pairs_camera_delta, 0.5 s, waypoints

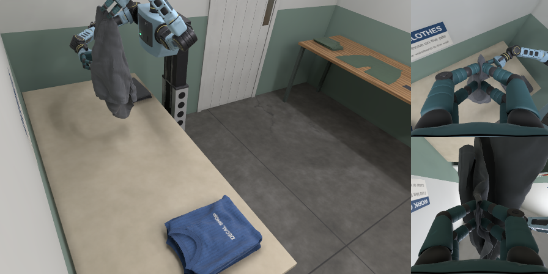R -570 -367 1483, 61 68 -42, 76 -34 55, 0, tips 18 -9 128, 19 7 127, -19 8 128, -19 -8 128. L -438 -549 1260, -79 47 39, -4 -68 73, 0, tips 19 9 128, 19 -6 127, -19 -8 128, -19 7 128. Base. Camera 1148, 12 -76 -64

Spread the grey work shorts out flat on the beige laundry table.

R: position x=+0 y=+0 z=+0 rotation rx=+0.0 ry=-0.4 rz=+0.2 thumb thumb_x=+0 thumb_y=+24 thumb_z=-15 index index_x=+0 index_y=-35 index_z=-28 middle middle_x=+0 middle_y=-37 middle_z=-30 ring ring_x=+0 ring_y=+37 ring_z=-30 | L: position x=+1 y=-1 z=+0 rotation rx=+0.4 ry=-0.4 rz=-0.3 thumb thumb_x=+0 thumb_y=-25 thumb_z=-16 index index_x=+0 index_y=+33 index_z=-26 middle middle_x=+0 middle_y=+35 middle_z=-27 ring ring_x=+0 ring_y=-36 ring_z=-29 | base forward=+0 left=+0 turn_left=+0.0
